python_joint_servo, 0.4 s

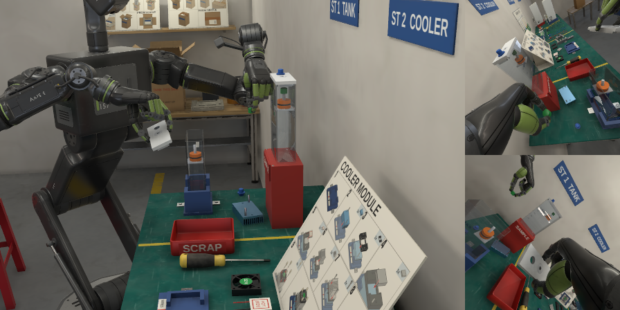R joints 74 57 -55 115 75 -53 0, 522 -152 1046, 43 14 -89, 53 76 37, 28, tips 14 17 124, 14 76 125, 7 45 62, -10 43 56, -22 41 51. L joints 67 39 -31 102 68 -98 22, 514 186 1045, -4 -12 -99, -91 42 -1, 3, tips 16 -34 124, 17 -60 125, 7 -45 62, -10 -42 56, -22 -42 50. Torso joints 356. Base. Camera 1565 -890 1389, -69 65 -31, 69 72 -3
right.servo_j([1.288, 1.003, -0.966, 2.003, 1.315, -0.932, -0.002])
right.gripper.move(0.028)
right.move_thumb(0.014, 0.017, 0.124)
right.move_index(0.014, 0.076, 0.125)
right.move_middle(0.007, 0.045, 0.062)
right.move_ring(-0.010, 0.043, 0.056)
right.move_little(-0.022, 0.041, 0.051)
left.servo_j([1.166, 0.676, -0.532, 1.786, 1.194, -1.712, 0.376])
left.gripper.move(0.003)
left.move_thumb(0.016, -0.034, 0.124)
left.move_index(0.017, -0.060, 0.125)
left.move_middle(0.007, -0.045, 0.062)
left.move_ring(-0.010, -0.042, 0.056)
left.move_little(-0.022, -0.042, 0.050)
torso.move(0.356)
base.move(0.000, 0.000, 0.000)

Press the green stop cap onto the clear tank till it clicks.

right.servo_j([1.289, 1.002, -0.966, 2.002, 1.315, -0.933, -0.002])
right.gripper.move(0.013)
right.move_thumb(0.015, 0.038, 0.120)
right.move_index(0.017, 0.055, 0.121)
right.move_little(-0.021, 0.041, 0.051)
left.servo_j([1.200, 0.519, -0.618, 1.871, 1.188, -1.740, 0.479])
left.gripper.move(0.000)
left.move_thumb(0.018, -0.049, 0.119)
left.move_index(0.019, -0.044, 0.119)
left.move_middle(0.007, -0.045, 0.063)
left.move_little(-0.021, -0.042, 0.051)
